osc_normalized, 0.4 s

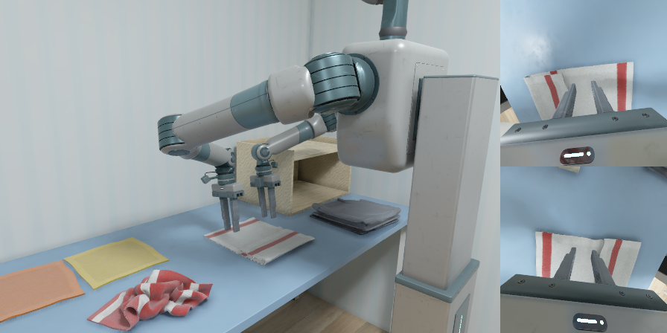R 557 -118 62, -19 0 -98, -98 -1 19, 38. L 555 87 63, -18 1 -98, 98 -1 -18, 38. Base. Camera -346 895 563, 69 -69 -22, -70 -71 1

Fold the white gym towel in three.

[0.258, -0.031, 0.026, 0.002, -0.092, -0.001, 0.36, 0.259, 0.031, 0.031, 0.004, -0.086, 0.004, 0.36, 0.000, 0.000, 0.000]
